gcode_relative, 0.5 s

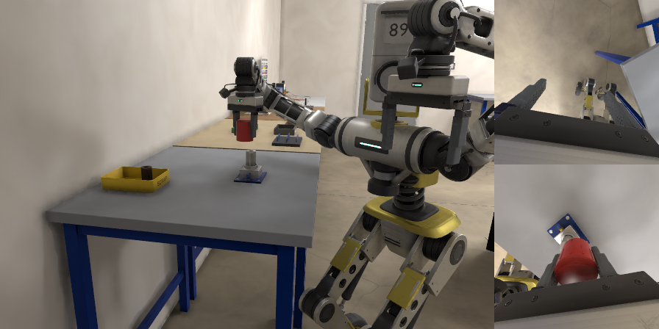R 328 -331 149, 0 0 -100, 36 -93 0, 55. L 401 323 229, 0 0 -100, 0 -100 0, 110. Base. Camera 970 675 365, -52 -81 -26, -84 54 0

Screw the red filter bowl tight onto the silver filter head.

T1 G91 G1 X-6.8 Y17.3 Z-0.8 A-0.4 B-0.2 C3.2 S42.6
